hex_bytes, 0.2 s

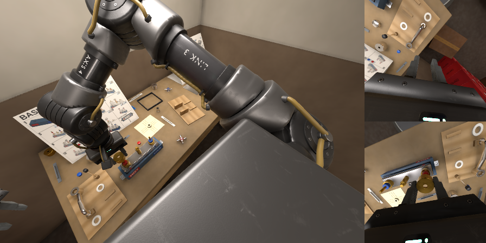R -258 482 188, 0 100 0, -72 0 -70, 40. L -456 411 -2, -1 100 0, -25 0 -97, 31. Base. Camera 644, 0 79 61, 100 0 0

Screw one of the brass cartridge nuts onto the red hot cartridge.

7F280289C800800800B9F800800800800800800B85800800800
